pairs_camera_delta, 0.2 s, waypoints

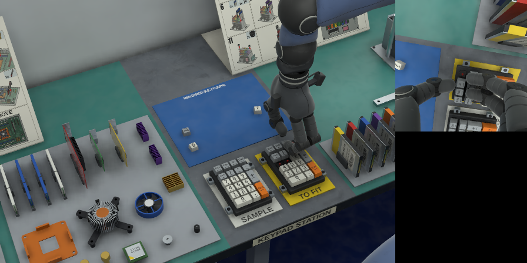R 202 17 1470, 4 70 72, 51 60 -61, 18, tips 0 -22 159, 15 18 160, -15 20 160. Camera 1964, -3 -70 -72

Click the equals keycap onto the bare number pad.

position x=+0 y=-1 z=-1 grip=+1 thumb thumb_x=+0 thumb_y=+0 thumb_z=-1 index index_x=+0 index_y=+1 index_z=+0 middle middle_x=+0 middle_y=-1 middle_z=+0
